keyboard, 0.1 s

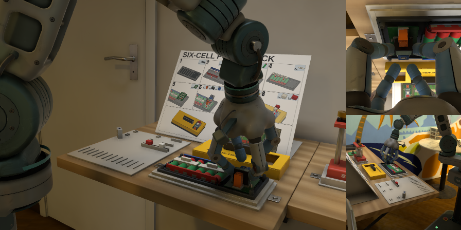R 155 239 572, 19 93 30, -22 -26 94, 35, tips 0 -32 157, 33 0 157, 0 22 153, -21 0 153. Base. Camera 1095, 0 24 97, 100 -2 0

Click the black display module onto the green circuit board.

> x15
